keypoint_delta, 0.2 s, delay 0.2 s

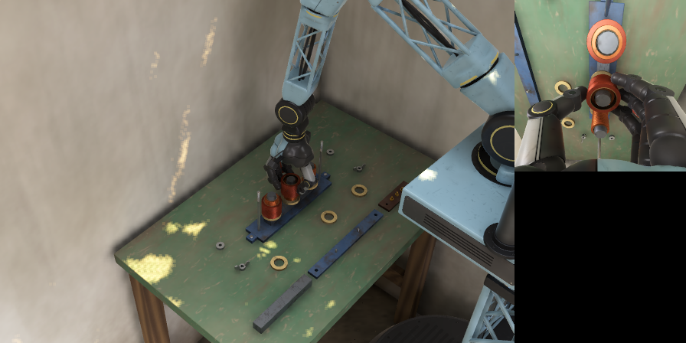R 88 1363 1343, 0 100 0, -74 0 68, 51, tips 0 -33 175, 30 26 176, 0 41 179, -30 27 177. Camera 2269, -1 70 71, 100 1 0

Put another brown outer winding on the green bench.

R494410499489500510511499491t500514496i500498500m500481497r500496499
